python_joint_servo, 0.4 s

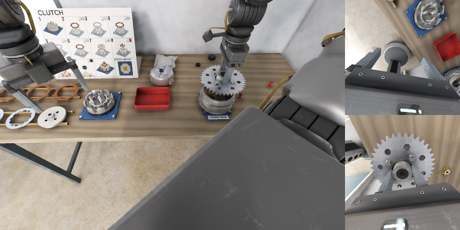R joints -4 121 4 132 -67 22 88, 325 -482 1009, 0 1 -100, 78 -63 -1, 48. L joints 142 -11 -138 90 -29 50 -163, 509 -7 1076, 0 0 -100, 0 -100 0, 110. Torso joints 682. Base. Camera 107 -49 1369, 45 -38 -80, -65 -76 0
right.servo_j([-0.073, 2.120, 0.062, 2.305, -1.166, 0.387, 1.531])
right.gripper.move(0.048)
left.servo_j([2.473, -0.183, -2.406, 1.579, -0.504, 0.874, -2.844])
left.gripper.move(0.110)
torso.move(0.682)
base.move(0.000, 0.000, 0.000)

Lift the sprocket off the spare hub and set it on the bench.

right.servo_j([-0.146, 2.242, 0.142, 2.097, -1.162, 0.542, 1.421])
right.gripper.move(0.038)
left.servo_j([2.471, -0.182, -2.408, 1.580, -0.503, 0.872, -2.845])
